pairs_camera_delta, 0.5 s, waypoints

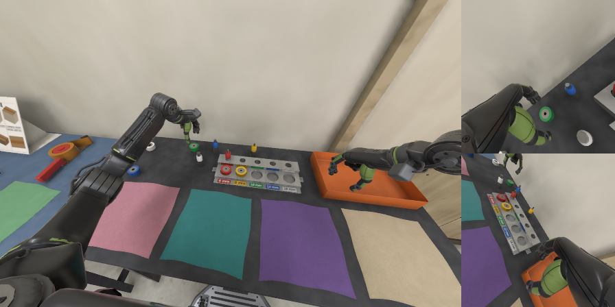R 345 77 470, 1 72 69, -41 -63 66, 52, tips 15 13 125, 24 80 126, 6 81 126, -10 40 66, -21 39 59. L -175 -80 703, 1 73 68, -24 66 -71, 67, tips 15 -6 125, 24 -87 125, 6 -87 125, -10 -40 66, -21 -39 59. Base. Head 9 43. Camera 1398, 0 -72 -69

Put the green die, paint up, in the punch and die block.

R: position x=+0 y=+0 z=+0 thumb thumb_x=+0 thumb_y=-1 thumb_z=+0 index index_x=+0 index_y=+1 index_z=+0 middle middle_x=+0 middle_y=+0 middle_z=+0 ring ring_x=+0 ring_y=+0 ring_z=+0 little little_x=-1 little_y=+0 little_z=+0 | L: position x=-15 y=+15 z=+64 rotation rx=+0.1 ry=-5.6 rz=-4.7 grip=+1 thumb thumb_x=+0 thumb_y=+0 thumb_z=+0 index index_x=+0 index_y=+0 index_z=+0 middle middle_x=+0 middle_y=+0 middle_z=+0 ring ring_x=+0 ring_y=+0 ring_z=+0 little little_x=+0 little_y=+0 little_z=+0 | base forward=+0 left=+1 turn_left=+0.0 | head pan=+0.5 tilt=+0.0
